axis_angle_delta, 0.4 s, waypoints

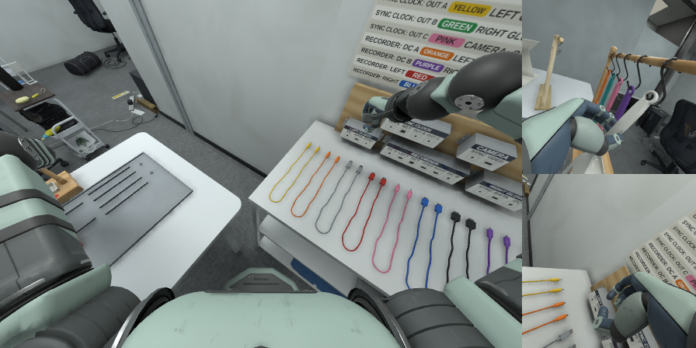R 532 -297 286, 17 -2 -99, 98 -8 17, 7, tips 15 25 90, 15 53 92, 6 36 62, -8 34 56. L 386 809 235, 47 82 -31, 87 -50 0, 11, tips 12 -28 104, 20 -52 105, 5 -52 105, -9 -36 47. Base. Head 0 55. Camera 126 1 618, 57 0 -82, 0 -100 0

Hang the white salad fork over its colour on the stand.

right position: 0.0 0.0 0.0; rotation: -0.75 0.15 -0.64 0.6; gripper: 0.7; thumb: 0.0 0.0 0.0; index: 0.0 0.1 0.0; middle: 0.0 0.1 -0.1; ring: 0.0 0.0 0.0
left position: 1.0 1.1 -0.9; rotation: 0.79 -0.62 0.00 8.1; gripper: 0.0; thumb: 0.2 -1.2 -0.4; index: -0.1 0.6 -0.2; middle: 0.0 0.6 -0.3; ring: 0.0 0.1 0.0
base: 0.0 0.0 0.0
